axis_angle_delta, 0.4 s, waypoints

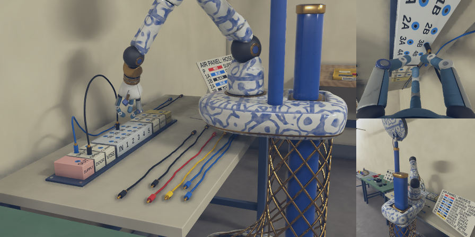R 486 143 125, 27 -32 -91, 89 -27 37, 24, tips 0 -20 147, 18 10 147, -18 10 147. Base. Camera -128 1542 530, 27 -92 -27, -96 -28 -3

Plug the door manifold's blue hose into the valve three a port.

position: 0.9 -5.5 0.3; rotation: -0.42 0.52 0.74 26.1; gripper: 2.4; thumb: 0.0 0.0 0.0; index: 0.0 0.0 0.0; middle: 0.0 0.0 0.0
base: 0.0 0.0 0.0
